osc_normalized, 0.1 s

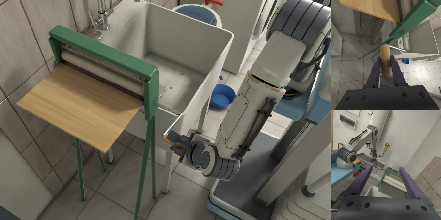R 596 -64 792, -16 98 -7, 93 17 32, 80. L 476 498 460, 55 -39 -74, 0 -89 47, 26. Camera 326 887 1185, 26 -53 -81, -87 -48 3

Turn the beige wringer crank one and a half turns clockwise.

[0.000, -0.001, 0.000, 0.000, 0.000, 0.000, -1.00, -0.001, -0.119, 0.098, -0.099, 0.002, 0.001, 0.43]
